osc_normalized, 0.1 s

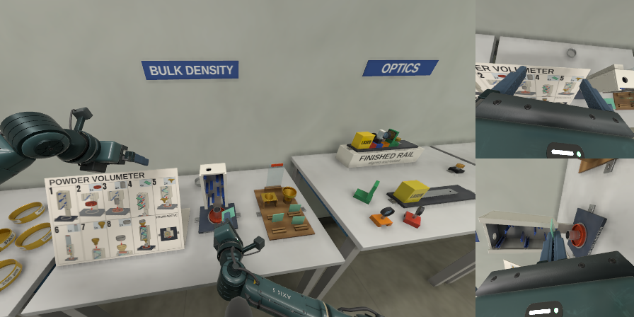R 477 37 128, 97 10 -21, -15 -41 -90, 1. L 507 336 344, 70 0 -72, -2 -100 -1, 106. Base. Camera 118 0 606, 84 0 -54, 0 -100 0

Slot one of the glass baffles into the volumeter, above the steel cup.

[0.002, 0.053, 0.013, -0.004, -0.095, 0.006, 1.00, 0.000, 0.000, 0.000, 0.000, 0.000, 0.000, -0.93, 0.000, 0.000, 0.000]
